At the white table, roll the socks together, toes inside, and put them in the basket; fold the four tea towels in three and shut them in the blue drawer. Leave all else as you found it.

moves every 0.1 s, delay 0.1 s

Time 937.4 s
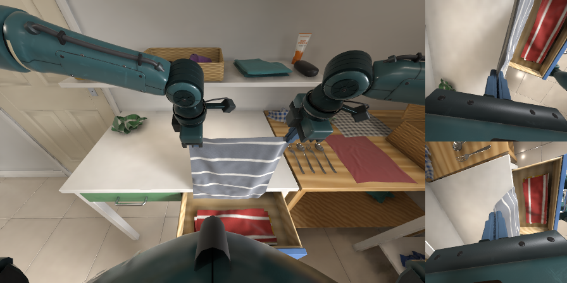C543 R554575333500595533501533405002e618520275 L486578331499594533501533406002e416503297 E500543

R500509529502500500500 L500508527e504506505
R500509528503500500500 L499509527502500500500
R501510528503500500500 L499509527503500500500
R501510528503500500500 L500509526503500500500
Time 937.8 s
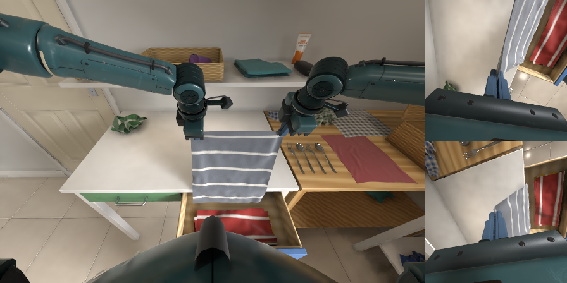C543 R553579345500594535501535406002e614520280 L486582342499593536501536407002e418506299 E500543

R500512527504500500500 L500511526504500500500
R500514526504501500500 L499514526504500500500
R500516525504500500500 L499515525505500500500
R500516525505500500500 L500514525505500500500
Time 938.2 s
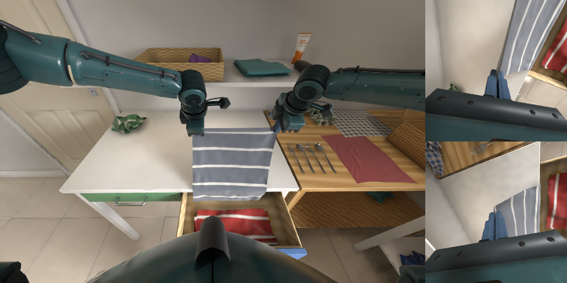C543 R554584356500592539501539408002e611523285 L486587353499592540501540408002e420511302 E500543

R500516525505500500500e491506510 L500514525504500500500e509509506
R501516525505500500500e491506510 L500514525504500500500
R500516526504500500500e490506510 L500514525505500500500
R500516525504500500500 L499515525505500500500
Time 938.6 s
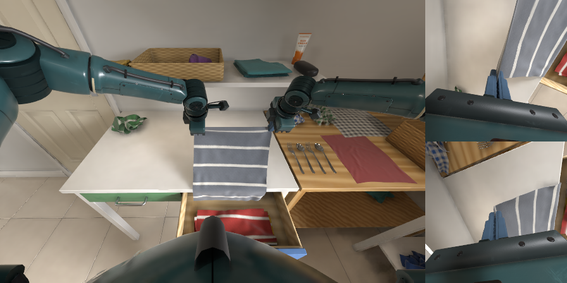C543 R554591367500589545501545411002e607526290 L486593364499589545500545411002e424515305 E500543

R500515525504500500500 L499515524504500500500
R501517525505500500500 L500515524504500500500
R501518524505500500500 L500516523505500500500
R500519523505500500500 L500518523505500500500
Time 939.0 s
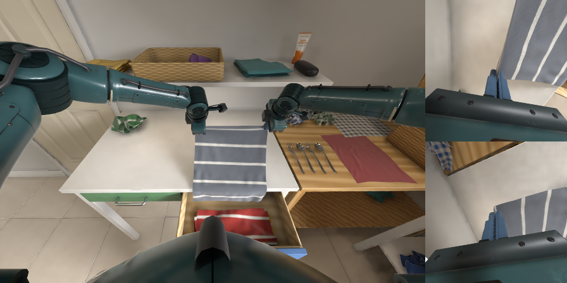C543 R553598377500586550501550414002e602530294 L486599374499586550501551414002e428521307 E500543

R500519522504500500500 L499518522504500500500
R500519522504500500500 L499518522504500500500e512516504
R500519522505500500500 L499517521505500500500e511515503
R501517520504500500500 L499515520504500500500e510515502
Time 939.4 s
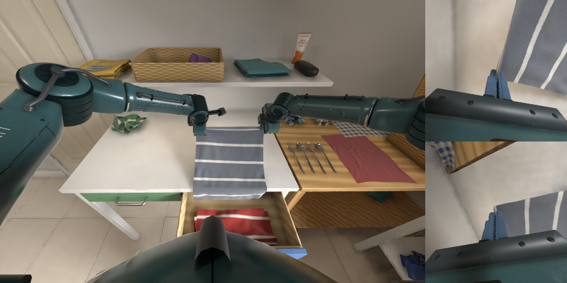C543 R553606387500584555501555417002e597536298 L486607383499583555500555417002e432529309 E500543

R501513515503500500500 L499512515503500500500e508511501
R501508509 L500507509
R501504504 L500503504
R500501501501501500500 L499500502501500500500
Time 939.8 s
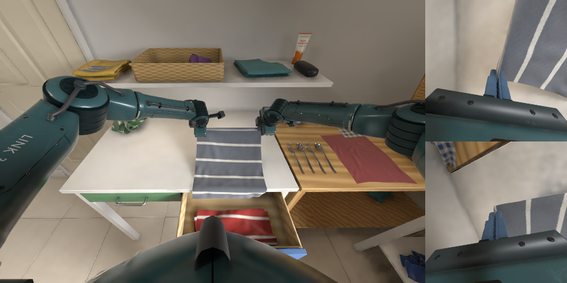C543 R553612392500582558501558418002e592541301 L486612388499581558500558419002e436534310 E500543

hold
R501500500
hold
hold
